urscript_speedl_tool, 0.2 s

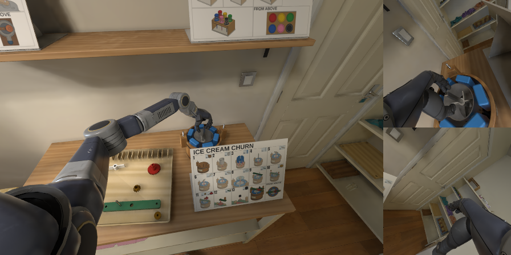R 474 318 118, 39 91 16, 53 -36 77, 96, tips 15 -12 123, 21 106 124, 4 106 125, -13 107 122, -28 104 102. L 61 557 570, 4 100 -2, -85 2 -53, 36, tips 15 -21 124, 23 -72 126, 7 -72 125, -10 -41 65, -21 -40 59. Base. Camera 1598, 0 69 72, 100 0 0

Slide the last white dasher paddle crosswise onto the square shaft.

speedl(in_tool([-0.001, 0.001, 0.002, 0.00, 0.00, 0.00]), a=5) # right
rq_move(0) # right
set_thumb([0.000, 0.000, 0.000]) # right
set_index([0.000, 0.000, 0.000]) # right
set_middle([0.000, 0.000, 0.000]) # right
set_ring([0.000, 0.000, 0.000]) # right
set_little([0.000, 0.000, 0.000]) # right
speedl(in_tool([-0.019, 0.093, -0.184, 0.01, -0.02, -0.26]), a=5) # left
rq_move(158) # left
set_thumb([0.000, 0.000, 0.000]) # left
set_index([0.000, 0.005, -0.005]) # left
set_middle([0.000, 0.000, 0.000]) # left
set_ring([0.000, 0.005, 0.003]) # left
set_little([0.000, 0.000, 0.000]) # left
set_base([0.000, 0.000, 0.00])
